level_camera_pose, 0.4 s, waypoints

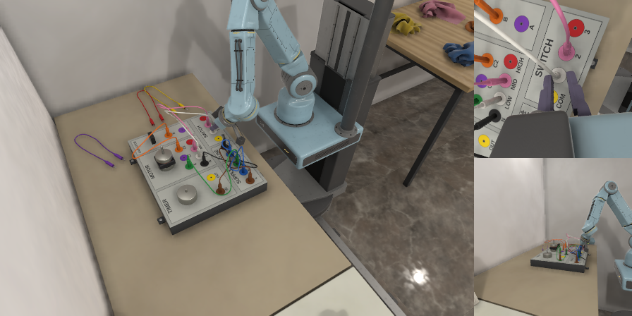R -95 839 905, -54 77 33, 52 0 86, 20. Base. Camera 918, -1 74 67, 100 2 0
R476710476446577533552500586020 B500500500

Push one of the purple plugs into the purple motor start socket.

R472693472450581531552500585020
